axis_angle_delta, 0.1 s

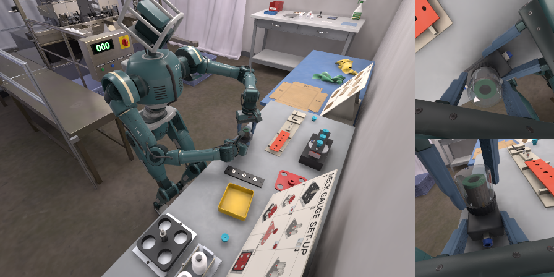R 476 139 24, -17 90 -41, 98 18 0, 56. L 470 174 72, 0 1 -100, -66 -75 -1, 60. Base. Camera 869 -592 754, -49 57 -65, 76 65 0

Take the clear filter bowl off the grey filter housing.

right position: 0.0 0.0 0.0; rotation: 0.16 -0.26 0.95 0.1; gripper: 4.0
left position: 0.0 0.0 0.0; rotation: 0.00 0.00 -1.00 28.0
base: 0.0 0.0 0.0
